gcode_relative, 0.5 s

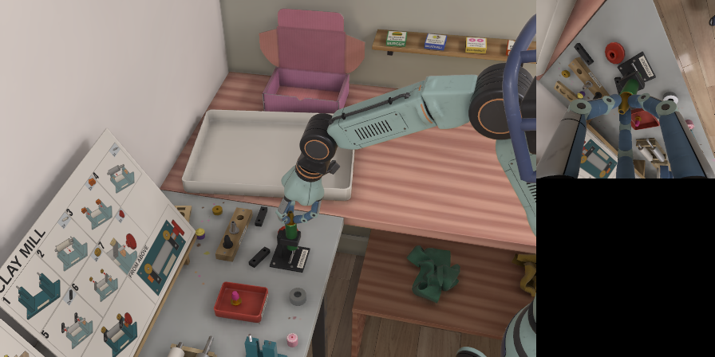R 530 98 147, 29 4 -96, -65 74 -17, 12, tips 0 -16 146, 11 6 146, -12 6 147. Base. Camera -33 1001 1196, 42 -62 -66, -86 -51 -7

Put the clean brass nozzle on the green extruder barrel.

G91 G1 X0.0 Y0.0 Z0.0 A0.0 B0.0 C0.0 S33.4
M100 (thumb) 0.0 -10.0 1.7
M100 (index) 11.2 6.3 1.1
M100 (middle) -12.0 7.6 0.3
